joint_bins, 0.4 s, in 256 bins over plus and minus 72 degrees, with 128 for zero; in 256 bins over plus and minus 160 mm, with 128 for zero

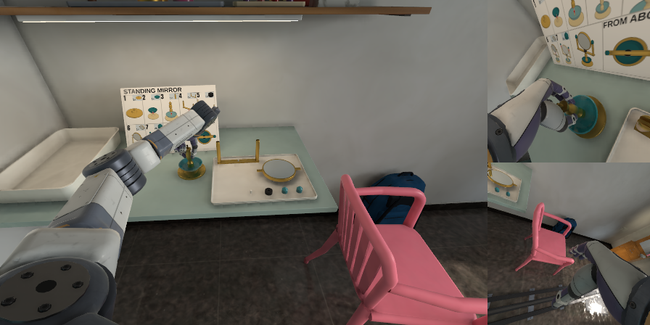R joints 80 73 -43 132 85 -95 46, 419 -269 304, 0 0 -100, 99 17 0, 96, tips 15 -12 123, 21 106 124, 4 106 125, -13 107 122, -28 104 102. L joints 63 56 -51 58 32 -97 91, 570 649 84, 0 0 -100, 16 -99 0, 17, tips 15 -30 124, 24 -62 125, 6 -61 125, -10 -40 62, -21 -40 56. Torso joints 642. Base. Head 36 36. Camera 121 52 569, 65 47 -59, 59 -81 0

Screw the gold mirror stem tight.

128 128 128 128 128 128 128 255 128 128 128 128 128 128 128 128 128 128 128 128 128 128 128 112 151 132 149 155 175 68 4 129 125 126 128 130 127 128 130 127 128 127 125 128 128 126 128 128 128 128 128 128
